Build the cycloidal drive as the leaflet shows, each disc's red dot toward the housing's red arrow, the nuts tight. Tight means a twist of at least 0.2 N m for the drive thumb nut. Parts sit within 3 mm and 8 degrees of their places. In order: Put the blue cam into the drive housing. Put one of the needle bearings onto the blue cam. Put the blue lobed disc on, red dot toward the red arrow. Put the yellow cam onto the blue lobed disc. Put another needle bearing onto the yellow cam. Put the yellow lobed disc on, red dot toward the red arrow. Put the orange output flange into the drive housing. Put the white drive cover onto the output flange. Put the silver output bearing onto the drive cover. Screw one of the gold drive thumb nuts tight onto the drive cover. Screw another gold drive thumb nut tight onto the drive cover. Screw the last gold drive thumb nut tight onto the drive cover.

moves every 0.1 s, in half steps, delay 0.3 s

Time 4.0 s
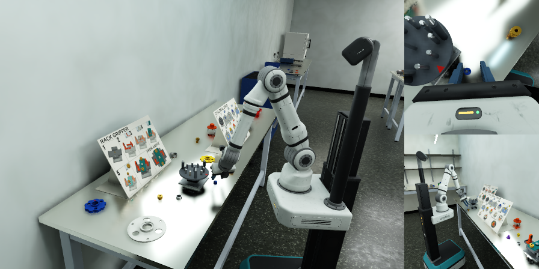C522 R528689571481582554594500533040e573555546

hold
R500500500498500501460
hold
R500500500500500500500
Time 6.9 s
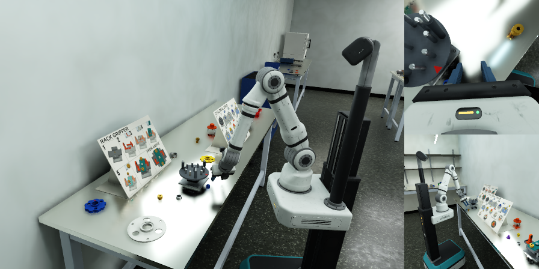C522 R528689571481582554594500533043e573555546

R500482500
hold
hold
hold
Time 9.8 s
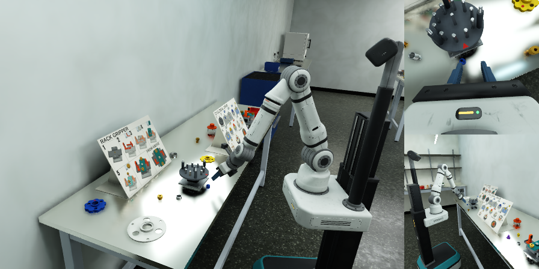C522 R524680558452579538563501578043e598553545

R500498500
hold
hold
R493516504501500502497
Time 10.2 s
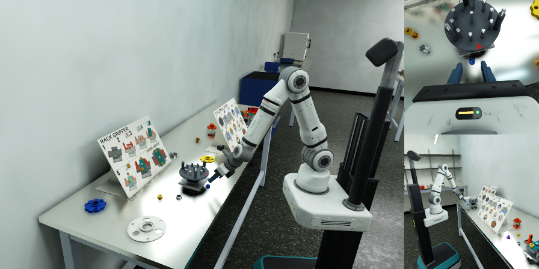C522 R521680554448579533554500584043e597553545

R484534509501500502496
R476548514
R475548517
R482538513
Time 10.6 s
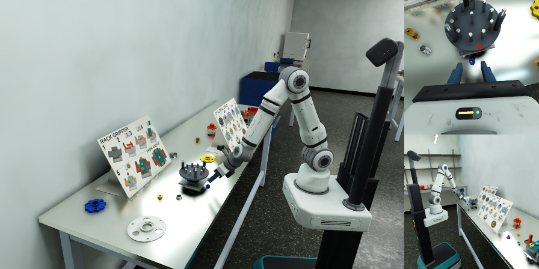C522 R520681554448579533554500584043e595554544

R488526507
hold
R498502501
hold
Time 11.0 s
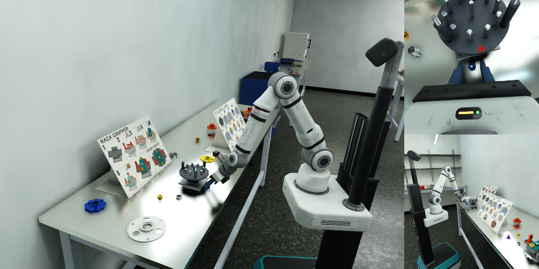C522 R516691557448579534554500584039e585560544

R500500500500500500461
hold
hold
hold
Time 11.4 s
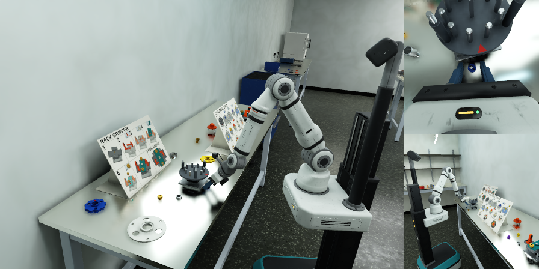C522 R515692558448579534554500584039e583561545

hold
hold
hold
hold
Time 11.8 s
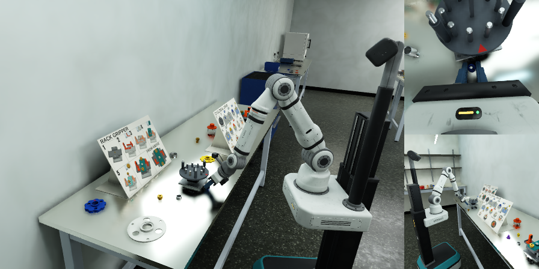C522 R515693558448579534554500584018e583561544

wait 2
R502490499
R503480498
R514462496
R528444496500498496500
R546424499498492492500
R554410501497484490500
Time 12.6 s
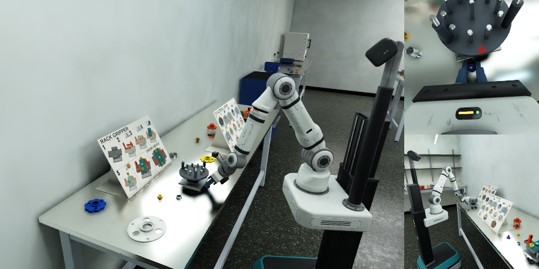C522 R515691558448579534554500584018e585560545

R542404501495476496500
R518406499494468501500
R478420501495464507500
R444440503495462512500
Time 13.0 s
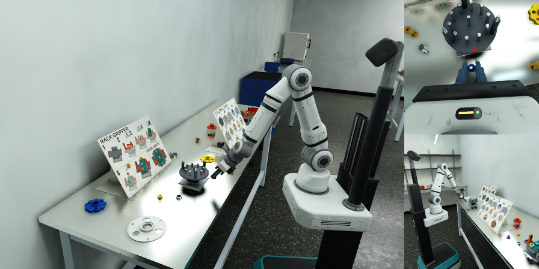C522 R523675557449581529549499587018e603550548

R423460507498462513500
R421472511502464511500
R430478515502468508500
R441484518503470505500
